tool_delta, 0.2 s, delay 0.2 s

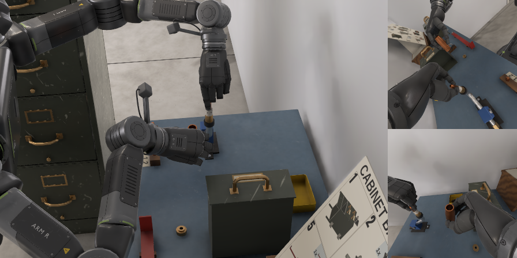R -31 955 1127, 12 70 71, 98 0 -17, 20, tips 15 29 124, 21 64 125, 4 63 125, -12 59 122, -28 61 110. L 8 977 1302, 0 100 0, 4 0 100, 0, tips 19 -37 124, 16 -58 126, 6 -45 62, -10 -42 56, -22 -42 51. Base. Camera 1185, -2 63 77, 100 3 0

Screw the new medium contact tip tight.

R500500499500500500485t502515496i499489496m501495498r500500500 L500500500500500553500t494489496i502513495m500500501r500499500l501501500 B500500500
